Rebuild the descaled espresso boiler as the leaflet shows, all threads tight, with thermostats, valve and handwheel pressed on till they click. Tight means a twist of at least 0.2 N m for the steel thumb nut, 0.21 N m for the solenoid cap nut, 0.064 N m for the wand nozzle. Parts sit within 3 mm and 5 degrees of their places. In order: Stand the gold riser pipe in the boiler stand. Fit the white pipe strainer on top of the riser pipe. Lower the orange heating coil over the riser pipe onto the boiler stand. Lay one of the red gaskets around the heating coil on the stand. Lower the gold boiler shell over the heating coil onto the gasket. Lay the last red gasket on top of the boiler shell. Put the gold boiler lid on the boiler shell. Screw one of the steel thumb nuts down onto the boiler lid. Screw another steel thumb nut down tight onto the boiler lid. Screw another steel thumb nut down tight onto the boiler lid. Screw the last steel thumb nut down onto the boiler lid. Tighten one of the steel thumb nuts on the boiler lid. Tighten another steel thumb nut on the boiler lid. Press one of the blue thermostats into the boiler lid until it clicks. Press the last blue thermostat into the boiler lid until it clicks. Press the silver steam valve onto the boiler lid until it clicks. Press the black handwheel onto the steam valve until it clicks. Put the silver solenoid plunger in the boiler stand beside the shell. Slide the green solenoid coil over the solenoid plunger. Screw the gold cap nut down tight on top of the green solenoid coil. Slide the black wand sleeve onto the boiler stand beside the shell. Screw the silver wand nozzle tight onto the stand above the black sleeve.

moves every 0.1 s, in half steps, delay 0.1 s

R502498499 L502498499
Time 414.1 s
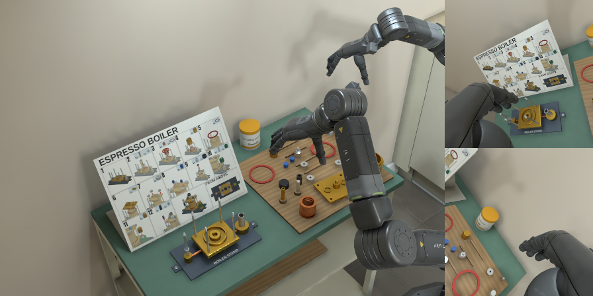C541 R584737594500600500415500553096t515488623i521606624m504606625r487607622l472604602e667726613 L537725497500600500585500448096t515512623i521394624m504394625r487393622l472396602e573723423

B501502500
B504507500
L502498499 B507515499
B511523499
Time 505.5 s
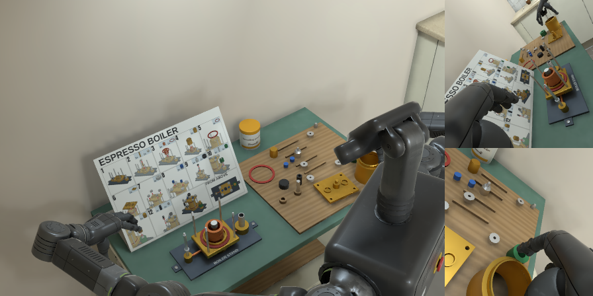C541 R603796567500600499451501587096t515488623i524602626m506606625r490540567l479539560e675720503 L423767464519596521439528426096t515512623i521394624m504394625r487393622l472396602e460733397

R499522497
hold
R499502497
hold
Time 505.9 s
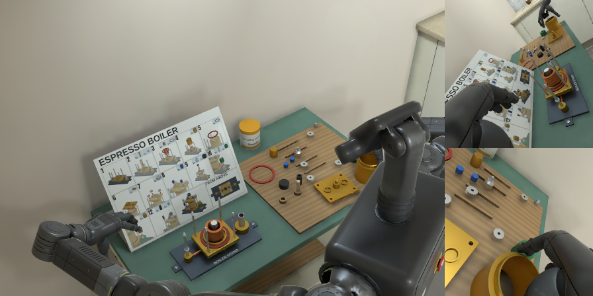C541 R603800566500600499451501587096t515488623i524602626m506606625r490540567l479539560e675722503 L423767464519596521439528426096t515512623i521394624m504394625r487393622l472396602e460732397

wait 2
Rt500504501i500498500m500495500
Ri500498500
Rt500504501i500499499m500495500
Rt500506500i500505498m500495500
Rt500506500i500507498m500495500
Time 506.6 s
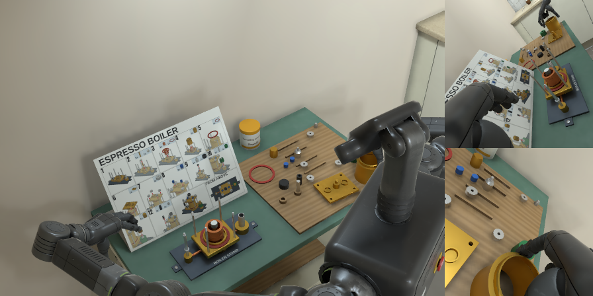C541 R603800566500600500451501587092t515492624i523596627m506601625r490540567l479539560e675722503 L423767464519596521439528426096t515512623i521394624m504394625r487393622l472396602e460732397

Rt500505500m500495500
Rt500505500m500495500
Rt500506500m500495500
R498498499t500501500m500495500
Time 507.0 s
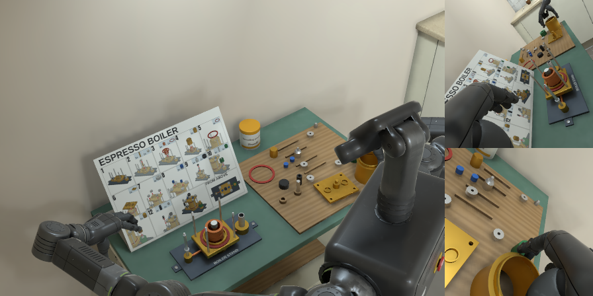C541 R603800566500600499451501587085t515499624i523601626m506595625r490540567l479539560e675722503 L423767464519596521439528426096t515512623i521394624m504394625r487393622l472396602e460732397

Rm500495500
Rt500507501i501500500m500498500r500501499
Rt501520501i500494502m500494500r500500497l500500498
Rt501532499i500489503m500488499
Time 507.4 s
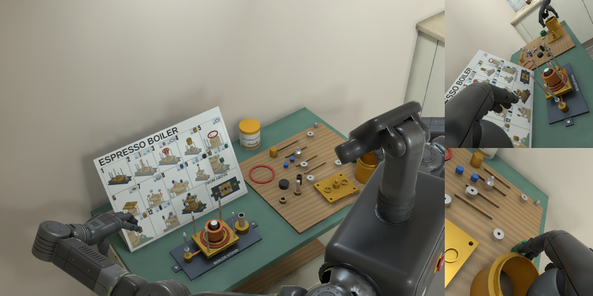C541 R603800566500600500451501587083t515499624i523601626m506591625r490540567l479539560e675723503 L423767464519596521439528426096t515512623i521394624m504394625r487393622l472396602e460732397

Rt502532497i499488502m500485498r500500497l501500497
R498490499t501528497m500482498r500500497
R498478499r500500497l501501498
R498468499m500483498r500500497l501500498
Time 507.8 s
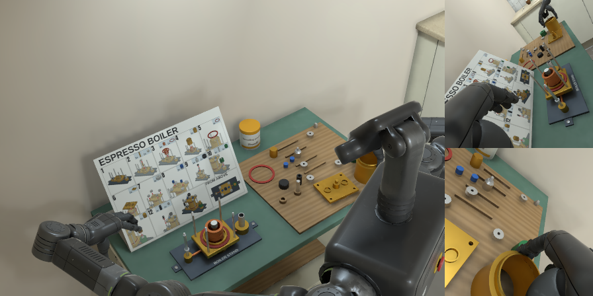C541 R603799566500600500451500587076t515504625i524598627m506593626r490540563l479539557e675722503 L423767464519596521439528426096t515512623i521394624m504394625r487393622l472396602e460732397

R498462499t501529498i499492502m500484498r500500497l500500498
R499466497
R499478497r500501497l500500498
hold
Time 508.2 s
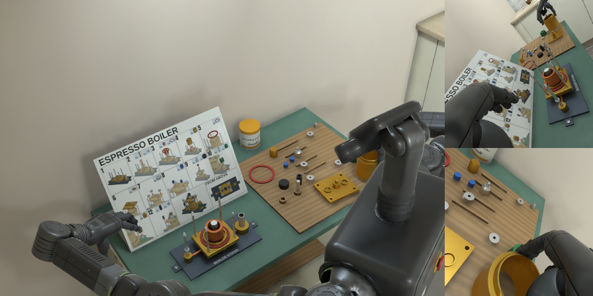C541 R603794567500600499451501587076t515504625i523596627m506592626r490540560l479540554e676720502 L423767464519596521439528426096t515512623i521394624m504394625r487393622l472396602e460732397

hold
Rr499501499l500501499
hold
R499484497
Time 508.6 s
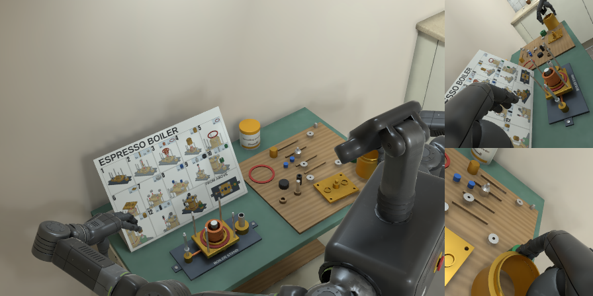C541 R603793566500600499451501587076t515504625i523597627m506592626r490541557l479540552e676720502 L423767464519596521439528426096t515512623i521394624m504394625r487393622l472396602e460732397

R499466497r500501499l500501499
R498440499e504488489
R498414499e508484482
R499392497t500529498r500502499e505480482
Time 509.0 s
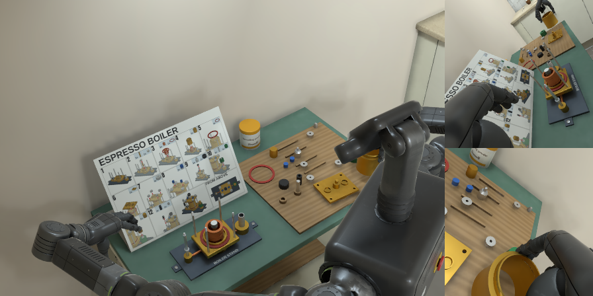C541 R603788567500600499451501587076t515504625i523597627m506592626r490542556l478541551e676718501 L423767464519596521439528426096t515512623i521394624m504394625r487393622l472396602e460732397

R499384497e506478485
R491382495e503484495
R481382489
R462396478
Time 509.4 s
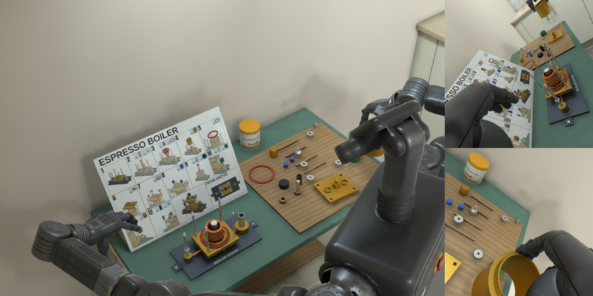C541 R602766566500600500451501587076t515504625i523597627m506592626r490543556l478541551e677714498 L423767464519596521439528426096t515512623i521394624m504394625r487393622l472396602e460732397

R435416465
R413442455501500503500e472496562
R402466449e461502577
R399482447e450504589
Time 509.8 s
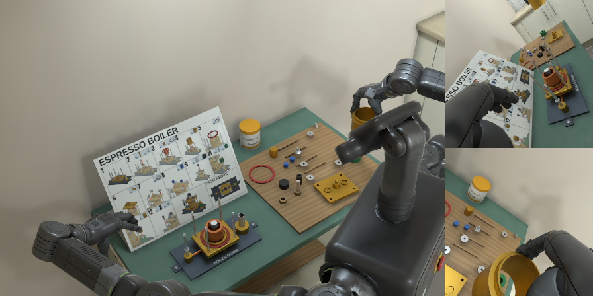C541 R591749560500600500451500587076t514504625i523597627m506592626r490543556l478541551e674712506 L423767464519596521439528426096t515512623i521394624m504394625r487393622l472396602e460733397

R400486445
R398488444499498502500
R400488445
R396488443
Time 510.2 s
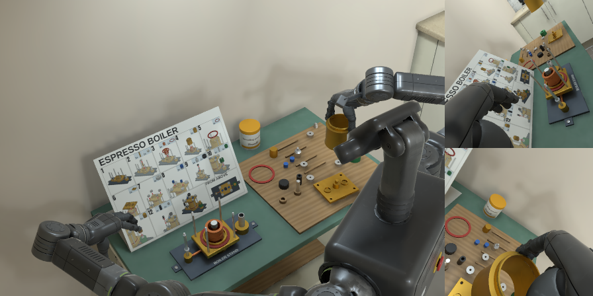C541 R570747549499600500451500587076t514504625i523597627m506592626r490543556l478541551e661712525 L423767464519596521439528426096t515512623i521394624m504394625r487393622l472396602e460733397

R398486444
R396486443
R401488444499500502500
R399486443e343510549
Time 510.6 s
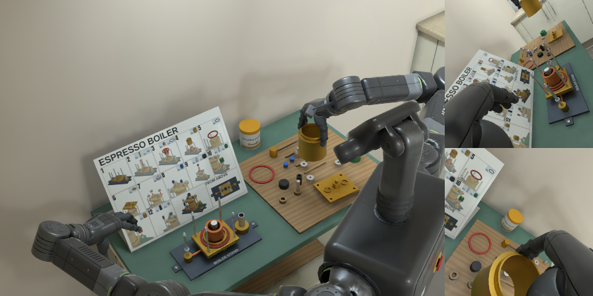C541 R549746538499600499451500587076t514504625i523597627m506592626r490543556l478541551e634716545 L423767464519596521439528426096t515512623i521394624m504394625r487393622l472396602e460733397

R402486442e350498532
R400486441501498503500e356480515
R400488441e370462502
R399486443e377444490
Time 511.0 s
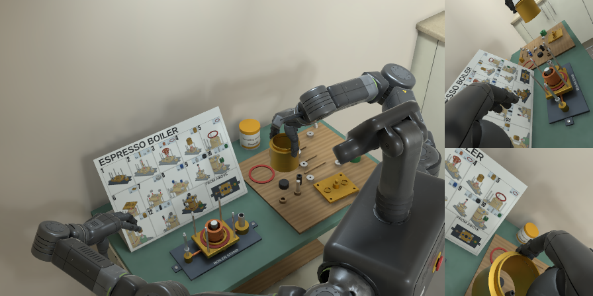C541 R528745527498600499450500587076t514504625i523597627m506592626r490543556l478541551e602717553 L423767464519596521439528426096t515512623i521394624m504394625r487393622l472396602e460733397

R399486443e386430479
R401488444e396428468
R401486444501500503500e400440462
R403490445e404452455
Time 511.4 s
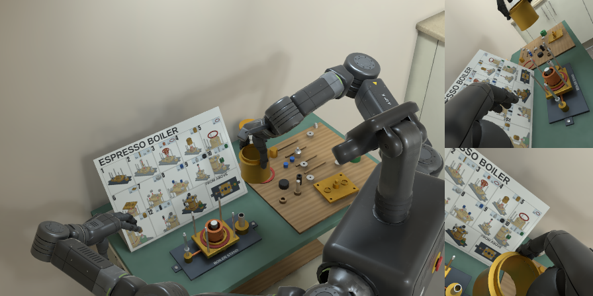C541 R507743516498600499450500587076t514504625i523597627m506592626r490543556l478541551e578704548 L422767464519596521439528426096t515512623i521394624m504394625r487393622l472396602e460732397

R403498445e406470451
R410514451e414496453
R425546457e424522459
R448578470e448542475
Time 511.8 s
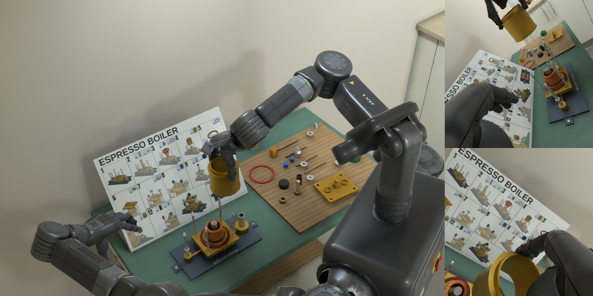C541 R486744505497600499450499587076t514504625i523597627m506592626r490543556l478541551e558697538 L422767464519596521439528426096t515512623i521394624m504394625r487393622l472396602e460733397

R474600485e467552488
R493608496e486560501
R503610499498500503500t502529498e490564501
R504602500e495558501
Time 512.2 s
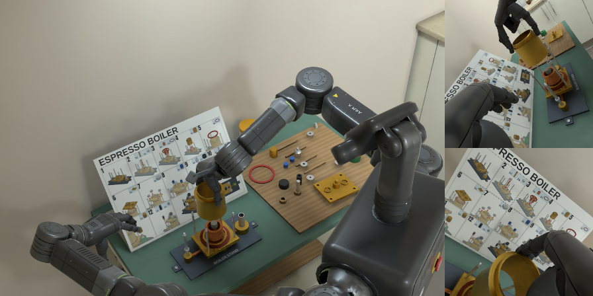C541 R479764501497600499450499587076t514504625i523597627m506592626r490543556l478541551e550707535 L422767464519596521439528426096t515512623i521394624m504394625r487393622l472396602e460733397

R503586499e493554496
R503564499e498550499
R503538499
R504518500
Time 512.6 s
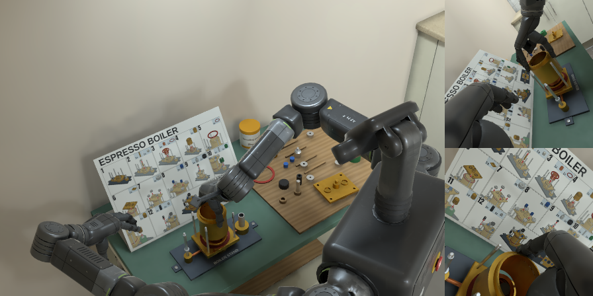C541 R479783501496600498450499587076t515504625i523597627m506592626r490543556l478541551e548719534 L422767464519596521439528426096t515512623i521394624m504394625r487393622l472396602e460733397

R504508500
R503504499
R503500499
hold
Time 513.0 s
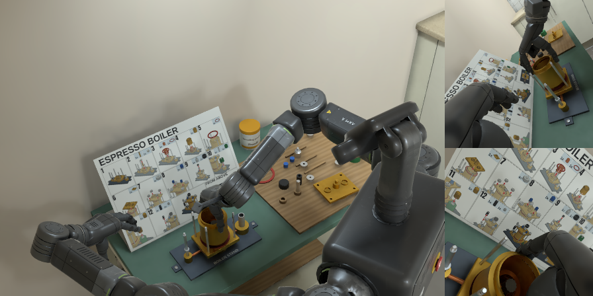C541 R479787501496600498450499587076t515504625i523597627m506592626r490543556l478541551e549722534 L422767464519596521439528426096t515512623i521394624m504394625r487393622l472396602e460733397

hold
hold
hold
hold
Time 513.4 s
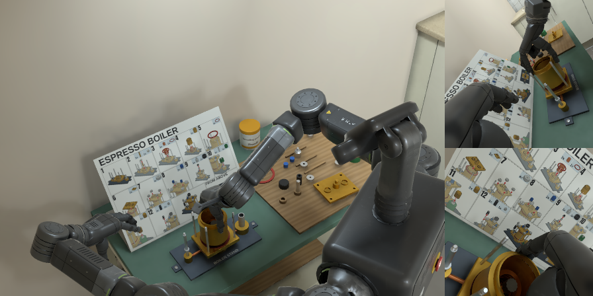C541 R479787501496600498450499587076t515504625i523597627m506592626r490543556l478541551e548722534 L422767464519596521439528426096t515512623i521394624m504394625r487393622l472396602e460733397

R505492503
hold
hold
hold
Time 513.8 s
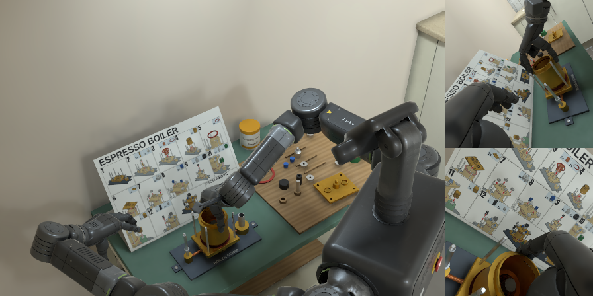C541 R479787501496600498450499587076t515504625i523597627m506592626r490543556l478541551e549722535 L422767464519596521439528426096t515512623i521394624m504394625r487393622l472396602e460733397

R505494499501500503500
R505496499500500504500
R504502500
R503506499
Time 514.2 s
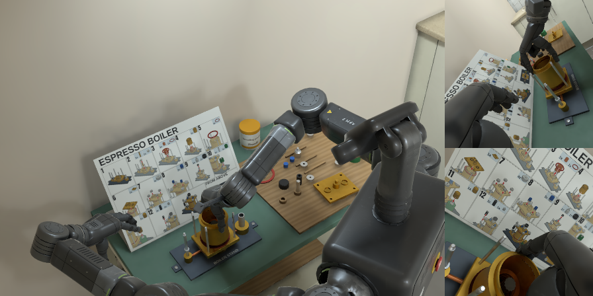C541 R479787501494600498450499587076t515504625i523597627m506592626r490543556l478541551e549722535 L422767464519596521439528426096t515512623i521394624m504394625r487393622l472396602e460733397

R503508499
R503506499
R502502501
hold
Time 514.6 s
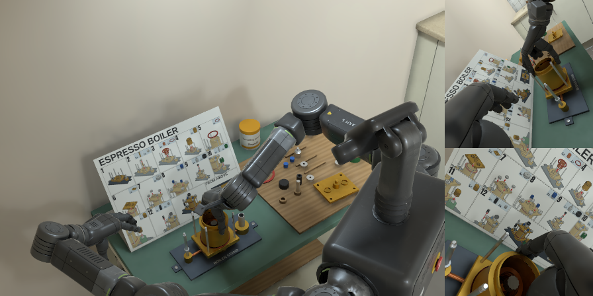C541 R479790501494600498450499587076t515504625i523597627m506592626r490543556l478541551e549723535 L422767464519596521439528426096t515512623i521394624m504394625r487393622l472396602e460733397

R503496499
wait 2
R503500499t500515500i499496501m501492499
Rt500501500i500501500m500500501
R503498499t500499500m500501500
Rt500498500i500501500m500501500
Rt500498500m500501500
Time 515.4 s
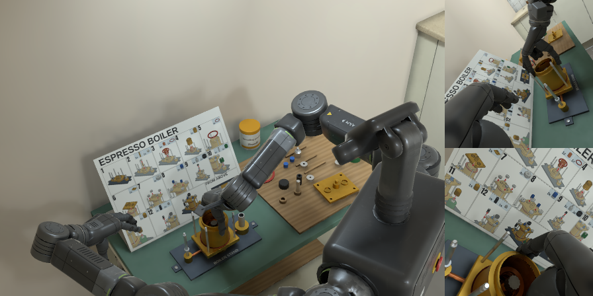C541 R479790501494600498450498587080t515502625i523598627m506594626r490543556l478541551e549724535 L423767464519596521439528426096t515512623i521394624m504394625r487393622l472396602e460733397

Rt500498500m500502500
Rt500492500i500503499m500507500r500498504l500499501
Ri500505499r500499503l501498505
Ri500506498r500498507l500499504
Rr500499504l500499503
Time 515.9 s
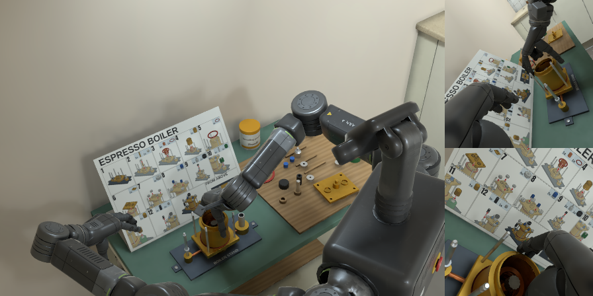C541 R479790501494600498450498587094t515493625i523602625m506601626r490542559l478540554e549724535 L423767464519596521439528426096t515512623i521394624m504394625r487393622l472396602e460733397

R502492501i500503499r500500504l500500502
R502482501r500500502
R503468499i500502500r500500502l501500502
R503458499i500499500r500500502
